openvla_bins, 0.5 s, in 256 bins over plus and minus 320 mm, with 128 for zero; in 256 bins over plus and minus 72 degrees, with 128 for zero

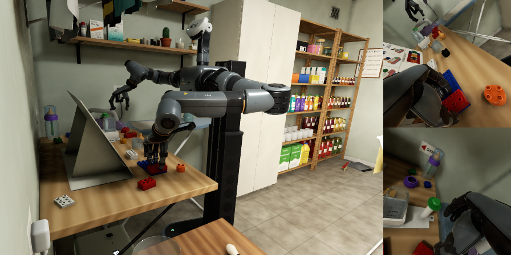R -407 -114 1263, -6 97 22, -100 -5 -5, 55, tips 17 10 124, 27 82 125, 6 82 125, -13 40 67. L -123 128 795, -6 97 23, 56 22 -80, 39, tips 16 -17 124, 26 -72 125, 6 -72 125, -13 -42 58. Base. Camera 347, 5 -97 -23

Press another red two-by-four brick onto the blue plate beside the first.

133 161 145 127 133 129 127 128 128 128 128 127 128 128 127 128 128 128 128 144 117 108 128 128 128 114 128 127 128 128 128 128 128 128 128 128 129 130 128 128 128
